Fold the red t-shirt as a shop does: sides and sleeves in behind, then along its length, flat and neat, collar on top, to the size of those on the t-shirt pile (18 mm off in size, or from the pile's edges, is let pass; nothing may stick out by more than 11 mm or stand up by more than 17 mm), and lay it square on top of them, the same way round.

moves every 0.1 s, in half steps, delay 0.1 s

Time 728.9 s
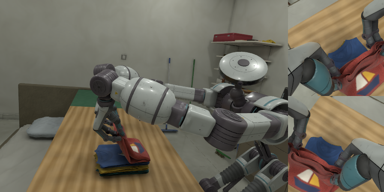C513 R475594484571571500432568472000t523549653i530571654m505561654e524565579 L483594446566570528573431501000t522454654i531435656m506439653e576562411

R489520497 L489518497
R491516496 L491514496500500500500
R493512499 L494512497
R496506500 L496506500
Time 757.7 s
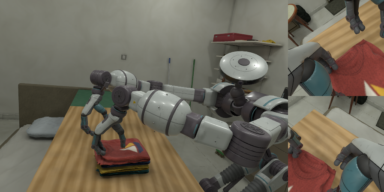C513 R456605485550587497419545463066t521515653i530601654m506602654e524567582 L478610449533593515593465510067t521486653i530399655m506399655e588566397

R502492503498500501500 L500520500
R502494503 L500518500
hold
hold
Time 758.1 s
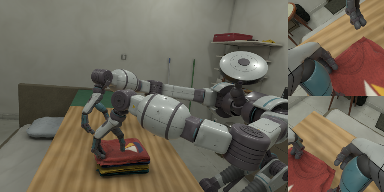C513 R456603485549587496419544463066t521515653i530601654m506602654e524567584 L478614449533593515593465510066t521486653i530399655m506399655e588569396

hold
L499504498
L500506500
L500508500
L500506500
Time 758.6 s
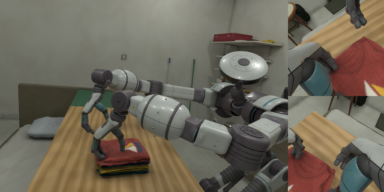C513 R456603485549587496419545463066t521515653i530601654m506602654e524567584 L478615449533593515593465510066t521486653i530399655m506399655e588569396

hold
L500504500
Lm500499500
hold
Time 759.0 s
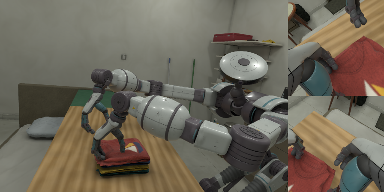C513 R456603485549587496419545463066t521515653i530601654m506602654e524567584 L478616449533593515593465510066t521486653i530399655m506399654e588570396

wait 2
L500492500
L499484498m500498500
L499478498
L497476499m500499500e499482503
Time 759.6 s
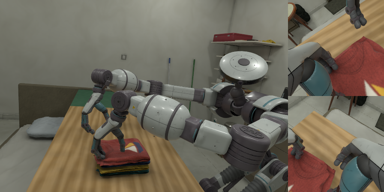C513 R456603485549587496419545463066t521515653i530601654m506602654e524567584 L478614449533593515593465510067t521486653i530399655m506399654e588569396

L496476498502500499500m500501500
L494476494503498498500
L493480492504496495500
L488480491504496495500
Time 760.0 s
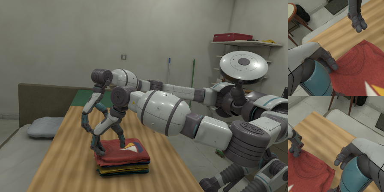C513 R456603485549587496419545463066t521515653i530601654m506602654e524567584 L477609448534593516593464510067t521486653i530399655m506398654e588566397

L486482487504498495500
L485484486506498494500
L483486482507498496500
L481488483505496497500
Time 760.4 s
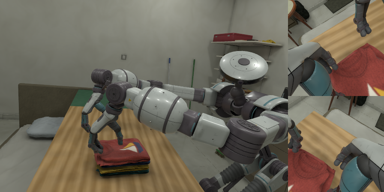C513 R456603485549587496419545463066t521515653i530601654m506602654e524567584 L475606446537591520591461510067t521486653i530399655m506399654e585565399

L483492482504498495500
L484494484504498495500
L484498484
L486500487502498499500
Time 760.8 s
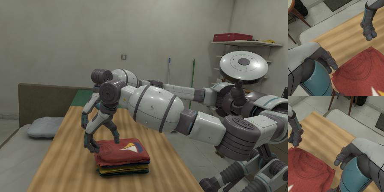C513 R456603485549587496419545463066t521515653i530601654m506602654e524567584 L471604442539589524590457510066t521486653i530399655m506399654e583565402

hold
hold
hold
hold
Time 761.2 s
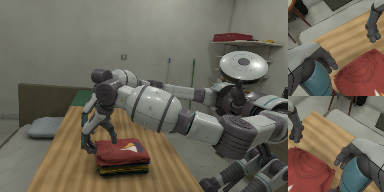C513 R456603485549587496419545463066t521515653i530601654m506602654e524567584 L470604441540588526590457511066t521486653i530399655m506399654e581565404

hold
R503488501499500503500 L502486495
R504474500500500504500 L504472491
R508460502500498504500 L509458488499500503500e508476491
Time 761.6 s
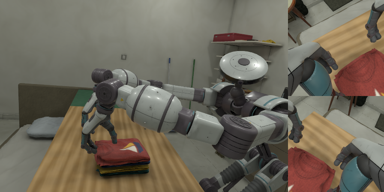C513 R456602485549587496418544463066t521515653i530601654m506602654e524566584 L470602440539588525590457511066t521486653i530399655m506399654e582564404

R513454502502498503500e501472506 L513454490e516474488
R515452505503498505500 L516450488498500505500
R515444505502498508500 L518446487
R519448510501498506500 L525444488498500505500
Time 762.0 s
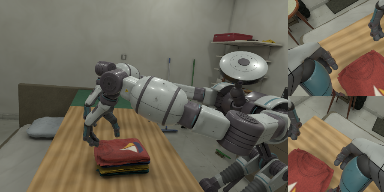C513 R459592486545589497417541462066t521515653i530601654m506602654e524561586 L472592438537590525591460511066t521486653i530399655m506399654e584560401

R522444510498500505500 L527444491
R527444515498500505500 L533444493498500505500
R531444519498500505500e505474536 L536446495498500505500e530476476
R533448522498500505500e507474540 L541450495498500505500e534476471
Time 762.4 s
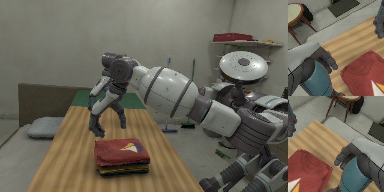C513 R463581489541591497415537462066t521515653i530601654m506602654e525557591 L478581436533591524592463512066t521486653i530399655m506399654e589556397

R534452524498500504500e506476538 L541454495500500504500
R533460525499500503500 L539458496500500504500
R530464524499500503500 L537466497499500503500
R526470522499500503500 L533472497
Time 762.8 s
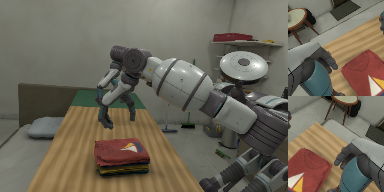C513 R470572494538593496414533462066t521515653i530601654m506602654e526552600 L486572435530593523594467512066t521486653i530399655m506399654e596552391

R523478517 L528478500498500501500
R512488509500500500500 L516486500
R504496502
hold
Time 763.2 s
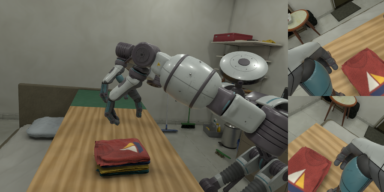C513 R474568497536593496413532462066t521515653i530601654m506602654e527551605 L491568435529593522594468513066t521486653i530399655m506399654e600551388

hold
hold
hold
hold
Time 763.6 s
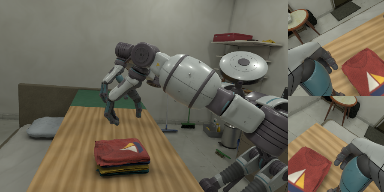C513 R474568497537593496414532461066t521515653i530601654m506602654e527551605 L491568435529593522594468513066t521486653i530399655m506399654e600550389

L503500501
hold
L500500500
hold
hold
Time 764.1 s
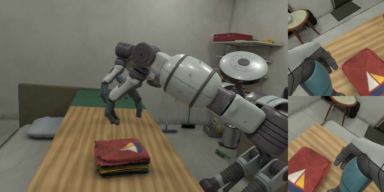C513 R474568497537593496414532461066t521515653i530601654m506602654e527551605 L491568435529593522594468513066t521486653i530399655m506399654e600551388

R503506505499502503500t500504500i500496500m500497500 L506506499501498502500t500496500i500503500m500503500
R508512509498502504500t500506500i500493500m500493500 L512514500500496504500t500493500i500507500m500507500
R512518514496504505500i500495500m500490500 L516520500501494506500t500490500i500510500m500505500
R513522515496506505500t500504500i500495500m500495500 L518520499501494506500t500496500i500505500m500505500
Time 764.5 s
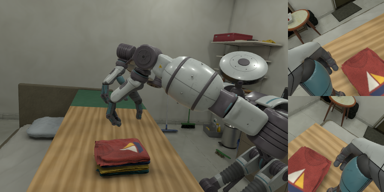C513 R475570498535594494413530462057t521519653i530596654m506596654e527552607 L493570435527594523594470514057t521481653i530404655m506404654e602552387

R512526516497506506500t500504500i500496500m500496500 L520524498499494507500t500497500i500504500m500505500
R513530515495506507500i500496500 L521528500500492509500t500498500i500503500m500501500
R515534514495508507500t500504500 L521534500500492509500t501487498i500511498m500503499e538514474
R516538516494508506500t500507499i500496499m500497499 L522538499500490509500t500499500i500500499m500501500
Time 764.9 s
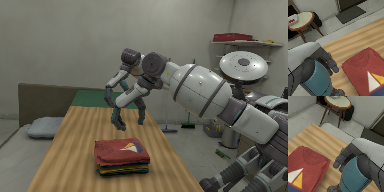C513 R477576501530595490410525465048t521523653i530591654m506591654e528556614 L496575435520595524595475519046t521476653i530410655m506407654e608555382

R517540513495508507500t500501500i500499500m499500500 L523540503501490511500t500502500i500497500
R515546514493508508500t500503500i500498500m500499500e512526546 L522544502501490511500
R518548511493508508500t500498501i500501501m500501501e513522543 L522548502501490511500
R516548512493508508500t500499500 L520550503501490511500
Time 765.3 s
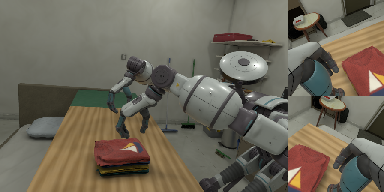C513 R480584503523596484406518470042t521527653i530589654m506590654e530561623 L500584436511596525595482526045t522475653i530410654m506409654e616560377

R517550509493510508500m500501500 L518550504501488511500
R517556509493510508500 L518554504501488511500
R515556505493510508500 L514556504500488512500e534524483
R514556504494508510500e511528528 L513556502500490512500e532520487
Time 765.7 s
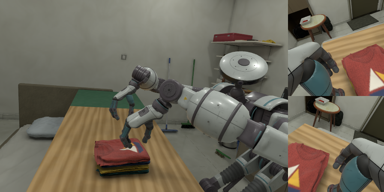C513 R483595505516596478404510476044t521526653i530590655m506591654e533567631 L504594436501596526594489534045t522475653i530410654m506409654e624565373

R514554504494508510500e511524524 L510556506501490511500e526522490
R513552502493508508500e512524521 L509552504501490511500e523522492
R512558500495506503500 L506558506501494506500e515524494
R506558499 L503558505504498502500
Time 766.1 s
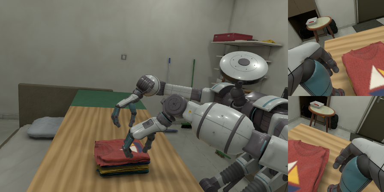C513 R486606505508596473402503481044t521525653i530590655m506591654e535573636 L505606437492596526592497540045t522475653i530410654m506409654e629570371

R504556495497500499500 L501556506
R503552494497500499500 L501552506503500501500
R505544493497500499500e503520501 L503544510503500501500
R507538492497500499500e502514499 L502538512
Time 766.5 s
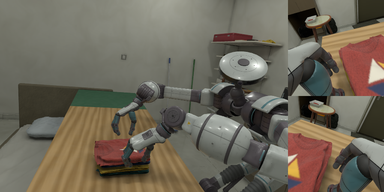C513 R487617504509595472402503482044t521525653i530590655m506591654e536580637 L505617439492596528591496540045t522475653i530410654m506409654e631575370

R505528485 L497528515
R506522483 L496524518501500502500
R505512484 L496512514
R503504489 L498504508
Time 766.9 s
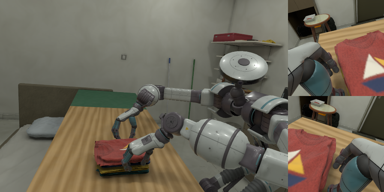C513 R488623501509595471402504481044t521525653i530590655m506591654e536582636 L505623442491595529591496540045t522475653i530410654m506409654e630577370

R503498494 L499500507
R502498492 L498500508
R501500490 L498500508
R503502489 L496500509
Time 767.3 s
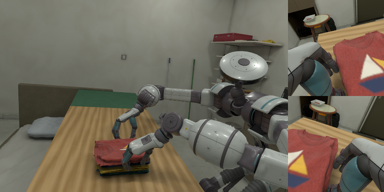C513 R489623500509595471402503482044t521525653i530590655m506591654e535583634 L505623443491595529591497540045t522475653i530410654m506409654e629578371

R505500488 L497500511
R505500488 L497500511
R504500486 L499500510
R502502487i500501500 L499502510
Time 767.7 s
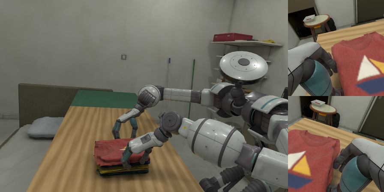C513 R489622497509595471402503482044t521526653i530590655m506591654e534583632 L504622445490595529591497541045t522475653i529409654m506409654e628578371

R501504490 L497502511
R501504493499500498500 L496504509
Ri501501500
Li501500501
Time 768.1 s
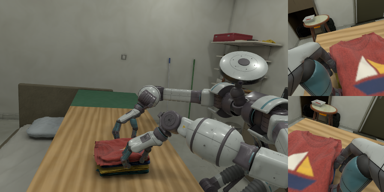C513 R490623496509595470402504482045t521526653i530591655m506591654e533583631 L504622447490595529591497540045t522475653i529410654m506409654e626578372

Rt500499501 Li501499501
Ri500499500
L501502502
hold
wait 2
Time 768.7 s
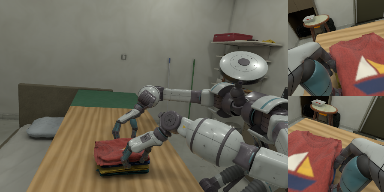C513 R490623496509595470402504482045t521525654i530590655m506591654e533583631 L504622447490595529591497540045t522475653i530409655m506409654e626578372

hold
Rt501500499 Li500500499
hold
hold
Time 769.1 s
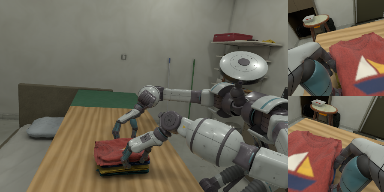C513 R490623496509595470402504482045t521525653i530590655m506591654e533583631 L504623447490595529591497540045t522475653i530409655m506409654e626578372

Li499500500
hold
hold
R502500499
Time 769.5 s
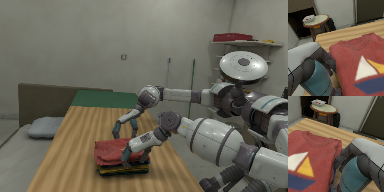C513 R490623496509595470402504482045t522525653i530590655m506591654e533583631 L504622447490595529591497540045t522475653i530409654m506409654e626578372

R503500501 L502502499
R505500502 L503502501
Rt499500500 L504500502
R505500502 L504500502i500500501
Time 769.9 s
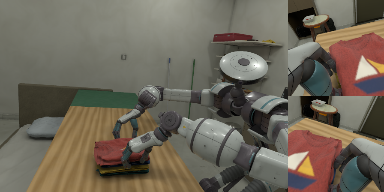C513 R490623496509595470402504482045t522525653i530590655m506591654e533584631 L504622447490595529591497540046t522475653i529409654m506409654e627578372

R505500502 L505502502
R507500501 L505502502
R505500502 L505502502i501501500
R506500503 L505502502e502492499
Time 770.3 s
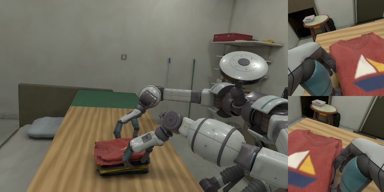C513 R492623496509595470402504482045t521525653i530590655m506591654e534584631 L505622447490595529591497540046t522475653i530408655m506409654e627578372

R506500503
R505500502 L504502502i500502499
R504500500 L504500502
R503502501e500490504 L504500502
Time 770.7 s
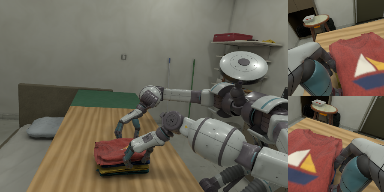C513 R493623496509595470402504482045t521525653i530590655m506591654e534584632 L506623448490595529591497540045t522475653i530410655m506409654e628578371

R504500502e500492500
hold
R502500499 Li499500500
hold
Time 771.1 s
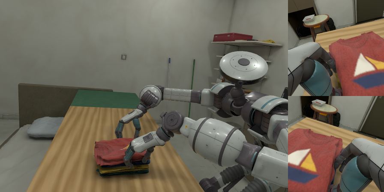C513 R493622497509595470402504482045t521525653i530590655m506591654e534583632 L506622448490595529591497540045t522475653i530410654m506409654e628577371

hold
Rt501500501
hold
R500502500 L500500500i501499500
hold
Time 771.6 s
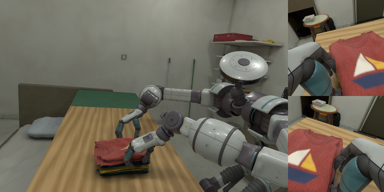C513 R493622497509595470402504482045t521525654i530590655m506591654e534583632 L506622448491595529591497540045t522475653i530410654m506409654e628577371

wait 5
R500502500t500499500i499500500 L502500499
R499502507t500499499 L503500494i499501500
R497502515 L504500486
R496500521 L504500482
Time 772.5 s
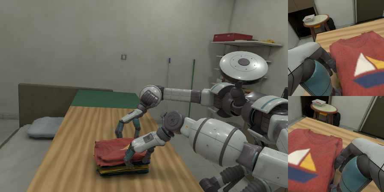C513 R493623497509595470402504482045t522525653i529590655m506591654e534583633 L507622447491595529591497540045t522475653i530409654m506409654e628577371

R493500520 L503500480
R487498517 L499500478
R481498511t500501501 L491500475i501499500
R472498507 L480500477
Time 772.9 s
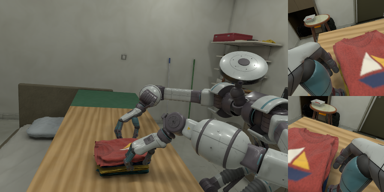C513 R491622501509595470402504482046t522525653i529590655m506591654e536583636 L507622443491595529591497540045t522475653i529410654m506409654e631578370

R466500505 L472500479
R464500505e497496495 L470500483
R464500502e496492493 L470500483
R462498498 L468500484
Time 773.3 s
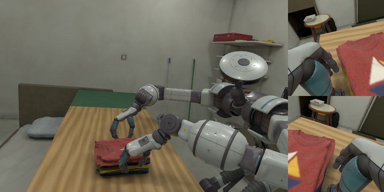C513 R484622502509595470402504482045t522525654i529590655m506591654e536583636 L502622439491595529592496540046t522475653i530409654m506409654e629578371

R462498494 L465500483
R463500491 L464500486e479492507
R463502491 L464500486e479492507
R465500490 L466498489
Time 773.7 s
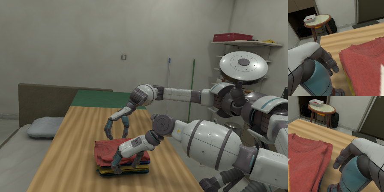C513 R477622501510595470402504482045t522526654i529590655m506591654e534583633 L495622435491595530592496540046t522475653i530409654m506409654e625578372

R468498488 L468500493
R472498488e493496479 L469500494
R475500489e494492485 L471500498
R477500488 L475500500
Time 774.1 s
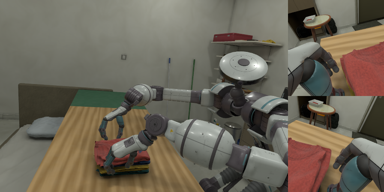C513 R470622499510595470402504481045t522526654i529590655m506591654e532583629 L488622434491595529592496540046t522475653i530409654m506409654e621577374

R481504488 L478502501
R483502487 L479500500
R489502488 L483500503
R495500491 L490502503
